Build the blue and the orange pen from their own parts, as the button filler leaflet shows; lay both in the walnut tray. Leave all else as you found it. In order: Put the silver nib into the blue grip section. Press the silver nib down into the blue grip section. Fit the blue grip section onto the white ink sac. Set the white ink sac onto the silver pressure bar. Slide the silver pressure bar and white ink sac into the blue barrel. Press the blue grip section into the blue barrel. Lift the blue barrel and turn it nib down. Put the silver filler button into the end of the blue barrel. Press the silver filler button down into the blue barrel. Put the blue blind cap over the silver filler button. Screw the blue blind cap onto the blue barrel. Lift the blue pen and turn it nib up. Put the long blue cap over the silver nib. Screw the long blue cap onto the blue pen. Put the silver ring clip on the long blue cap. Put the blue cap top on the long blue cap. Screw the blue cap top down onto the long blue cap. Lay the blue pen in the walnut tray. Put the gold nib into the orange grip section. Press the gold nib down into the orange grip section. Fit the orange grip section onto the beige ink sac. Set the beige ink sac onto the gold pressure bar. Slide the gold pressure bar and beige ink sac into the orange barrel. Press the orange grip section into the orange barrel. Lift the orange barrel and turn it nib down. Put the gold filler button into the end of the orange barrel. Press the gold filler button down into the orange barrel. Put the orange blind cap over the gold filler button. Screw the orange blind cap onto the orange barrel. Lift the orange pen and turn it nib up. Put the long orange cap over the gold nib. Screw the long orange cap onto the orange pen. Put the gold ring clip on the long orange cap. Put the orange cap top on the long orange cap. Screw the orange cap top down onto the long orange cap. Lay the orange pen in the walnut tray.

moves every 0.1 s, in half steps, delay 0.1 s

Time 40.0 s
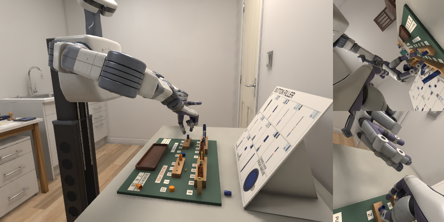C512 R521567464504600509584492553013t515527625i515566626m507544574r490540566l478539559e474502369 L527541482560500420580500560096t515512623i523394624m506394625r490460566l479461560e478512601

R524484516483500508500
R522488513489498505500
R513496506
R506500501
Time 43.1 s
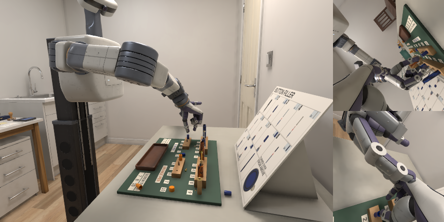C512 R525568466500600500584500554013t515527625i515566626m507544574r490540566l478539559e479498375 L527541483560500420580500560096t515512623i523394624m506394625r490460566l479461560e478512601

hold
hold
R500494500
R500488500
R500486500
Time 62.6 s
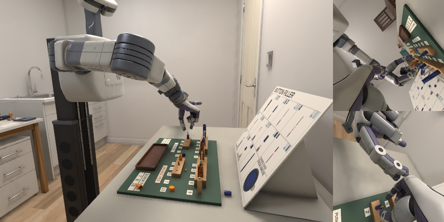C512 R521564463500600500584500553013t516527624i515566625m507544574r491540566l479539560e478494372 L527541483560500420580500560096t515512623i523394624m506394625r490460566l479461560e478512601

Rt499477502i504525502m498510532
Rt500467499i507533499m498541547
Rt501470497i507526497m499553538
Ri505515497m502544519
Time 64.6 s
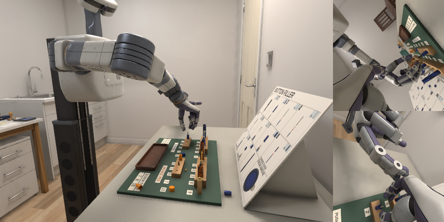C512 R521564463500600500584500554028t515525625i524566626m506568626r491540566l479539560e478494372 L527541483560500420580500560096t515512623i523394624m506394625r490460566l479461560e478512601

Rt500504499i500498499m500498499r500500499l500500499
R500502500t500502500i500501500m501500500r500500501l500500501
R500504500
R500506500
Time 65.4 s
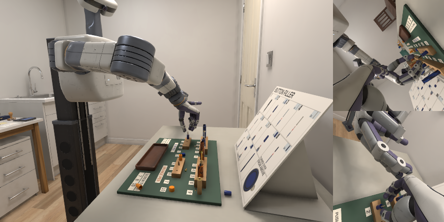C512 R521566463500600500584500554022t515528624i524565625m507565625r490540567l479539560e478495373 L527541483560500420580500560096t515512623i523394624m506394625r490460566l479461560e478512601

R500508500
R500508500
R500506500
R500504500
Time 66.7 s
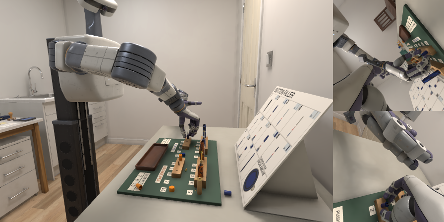C512 R521574463500600500584500554022t515528624i524565625m506565625r490540567l479539560e478499374 L527541483560500420580500560096t515512623i523394624m506394625r490460566l479461560e478512601

R500502500
hold
hold
Rt500504500i500495500m500496500
hold
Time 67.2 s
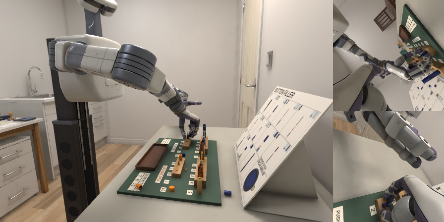C512 R521574463500600500584500554022t515528624i524565625m506565625r490540567l479539560e478500374 L527541483560500420580500560096t515512623i523394624m506394625r490460566l479461560e478512601

Rt500504500i500495500m500496500
Rt500504500i500495500m500496500
Rt500504500i500495500m500496500
Rt500504500i500495500m500496500
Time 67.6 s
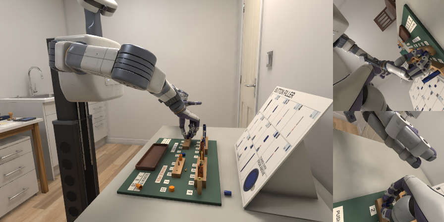C512 R521574463500600500584500554012t515533624i524559625m506560625r490540567l479539560e478500374 L527541483560500420580500560096t515512623i523394624m506394625r490460566l479461560e478512601

Rt500499500i500495500m500496500
Ri500494500m500496500
Ri500499499m500495500
Rm500495500
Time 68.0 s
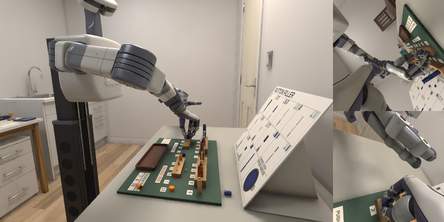C512 R521574463500600500584500554007t515533624i524554626m506555625r490540567l479539560e478500374 L527541483560500420580500560096t515512623i523394624m506394625r490460566l479461560e478512601

Rt500505499i499497499m500500499r500500499l500500499
Rt501510497i499494499m500499498r500501498l500500498
Rr500500497l501500497
Rt501509497i499494498m500496498r500500497
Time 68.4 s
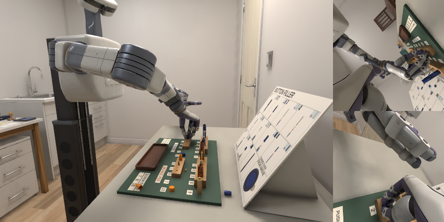C512 R521574463500600500584500554004t515534624i524552626m506554625r490540565l479539559e478500374 L527541483560500420580500560096t515512623i523394624m506394625r490460566l479461560e478512601

Rt501509498i498493498r500500497l501501497
Rr500500497
Rr500500497l500500498
Rr500500497l500500498
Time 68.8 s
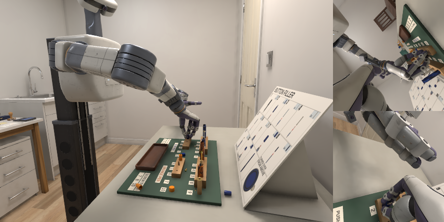C512 R521574463500600500584500554003t515535624i524551626m506554625r490540562l479540556e478500374 L527541483560500420580500560096t515512623i523394624m506394625r490460566l479461560e478512601

hold
R500498500r500501497l500501498
R500496500
R500494500
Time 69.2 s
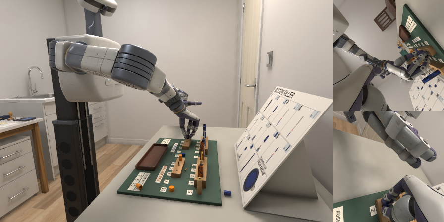C512 R521574463500600500584500554003t515535624i524551626m506554625r491540559l479540553e478500374 L527541483560500420580500560096t515512623i523394624m506394625r490460566l479461560e478512601

R500494498t502509497r499501498l500501498
hold
hold
R500500500i498494497r500502499
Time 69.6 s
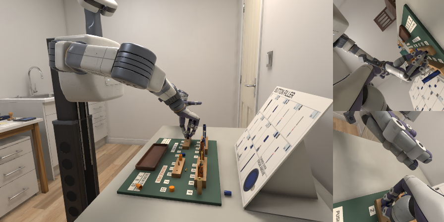C512 R521573463500600500584500554003t515535624i524551626m506554625r490541556l478541551e478499374 L527541483560500420580500560096t515512623i523394624m506394625r490460566l479461560e478512601

hold
hold
R500494500
R500486498
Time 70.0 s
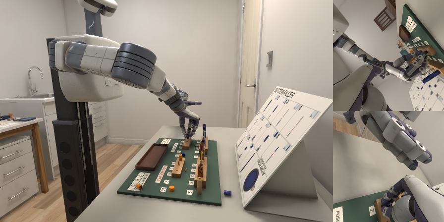C512 R521573463500600500584500554003t515535624i524551625m506554625r490543556l478542551e478499374 L527541483560500420580500560096t515512623i523394624m506394625r490460566l479461560e478512601

R505468493
R510450483
R523442465
R534442446
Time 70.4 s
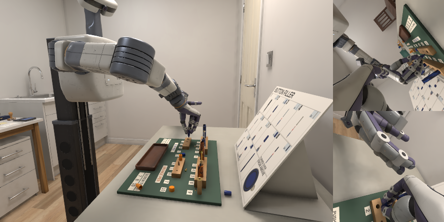C512 R522567462500600500584500554003t515535624i524551625m506554625r490543556l478542551e477495372 L527541483560500420580500560096t515512623i523394624m506394625r490460566l479461560e478512601

R544456432e475452466
R547474428
R542490435
R533500450
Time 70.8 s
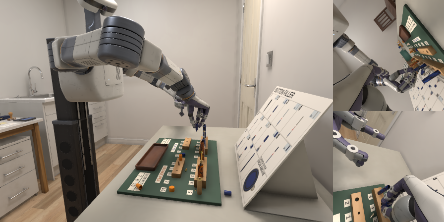C512 R531558448500600500584500554003t515535624i524551625m506554625r490543556l478542551e472486365 L527541483560500420580500560096t515512623i523394624m506394625r490460566l479461560e478512601

R521508469
R510508483
R503506494t503509497i498493497m500497499
hold
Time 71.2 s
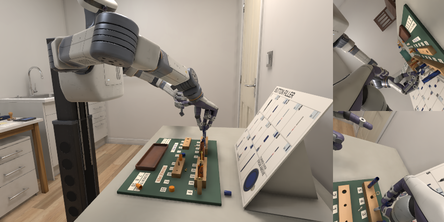C512 R536558441500600500584500554003t515535624i524551625m506554625r490543556l478542551e470485362 L527541483560500420580500560096t515512623i523394624m506394625r490460566l479461560e478512601

hold
R500500500
hold
R500504500
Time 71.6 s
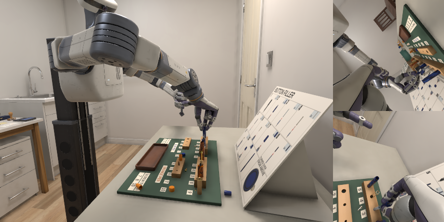C512 R536559441500600500584500554003t515534624i524551625m506554625r490543556l478542551e470486362 L527541483560500420580500560096t515512623i523394624m506394625r490460566l479461560e478512601

R500508502
R500508502
R502506500
R500504500
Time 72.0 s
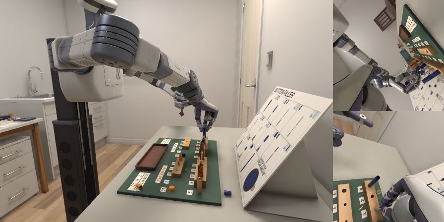C512 R536560441500600500584500554003t515534624i524551625m506554625r490543556l478542551e470486363 L527541483560500420580500560096t515512623i523394624m506394625r490460566l479461560e478512601

hold
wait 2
R502500500
hold
R502504500
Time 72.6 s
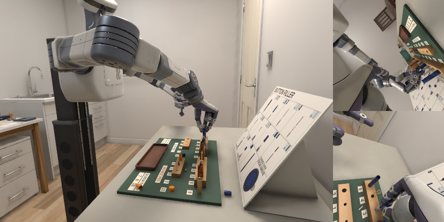C512 R536560441500600500584500554003t515534624i524551625m506554625r490543556l478542551e470487363 L527541483560500420580500560096t515512623i523394624m506394625r490460566l479461560e478512601

R500508500
R500508500
R500508500
hold
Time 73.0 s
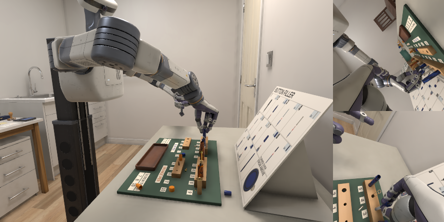C512 R536561441500600500584500554003t515534624i524551625m506554625r490543556l478542551e470487363 L527541483560500420580500560096t515512623i523394624m506394625r490460566l479461560e478512601

hold
hold
R500504500t502510497i498492497
R500510500
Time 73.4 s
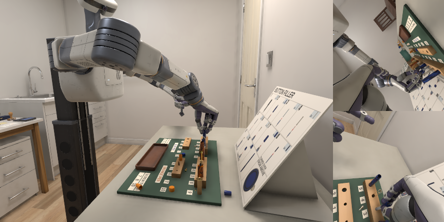C512 R536562441500600500584500554003t515534624i524551625m506554625r490543556l478542551e470488363 L527541483560500420580500560096t515512623i523394624m506394625r490460566l479461560e478512601

R500518500t502511497
R500522500i497492497m499496498
R498526498t503513496i497491497
R498528498t503515495i497491496m500495498e502508502
